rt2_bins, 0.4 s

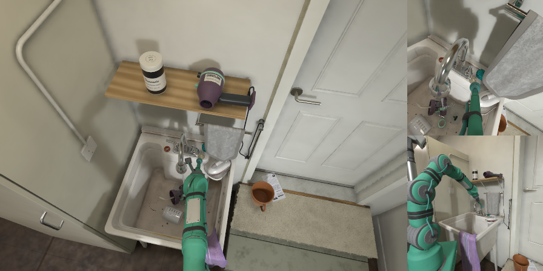R 461 589 497, 42 57 -70, 90 -16 41, 40. Camera 155 113 1661, 30 43 -85, 83 -56 1

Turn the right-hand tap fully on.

0 123 120 135 128 128 128 0
